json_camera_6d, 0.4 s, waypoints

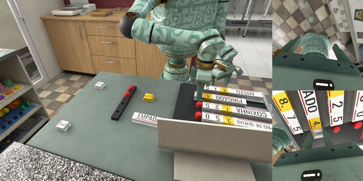R 258 11 672, 6 81 58, -33 57 -75, 33. L 485 -22 974, 6 81 59, -91 29 -31, 110. Base. Camera 1312, -6 -81 -58
{"right": {"position": [0.258, 0.011, 0.672], "rotation": [0.943, 0.147, -0.298, -0.327, 0.569, -0.754], "gripper": 0.033}, "left": {"position": [0.485, -0.022, 0.974], "rotation": [0.421, 0.512, -0.748, -0.905, 0.288, -0.312], "gripper": 0.110}, "base": [0.000, 0.000, 0.000]}

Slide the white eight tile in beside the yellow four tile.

{"right": {"position": [0.286, 0.017, 0.664], "rotation": [0.943, 0.145, -0.300, -0.327, 0.572, -0.752], "gripper": 0.023}, "left": {"position": [0.486, -0.021, 0.973], "rotation": [0.421, 0.513, -0.748, -0.905, 0.288, -0.312], "gripper": 0.110}, "base": [0.000, 0.000, 0.000]}
